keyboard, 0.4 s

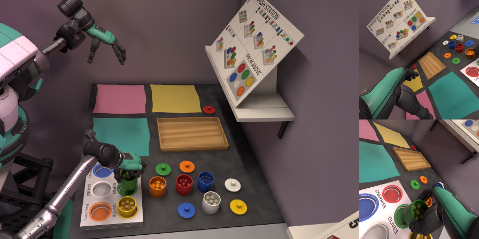R -98 813 660, 0 100 1, 81 -1 59, 53, tips 15 11 125, 24 78 125, 6 80 125, -10 43 56, -22 41 51. L -221 556 983, 0 100 1, -99 0 -13, 96, tips 15 12 123, 21 -106 124, 4 -106 125, -13 -107 122, -28 -104 102. Base. Camera 1694, 6 64 77, 100 -10 0

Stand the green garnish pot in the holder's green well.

R> a6 f24 w6 x15
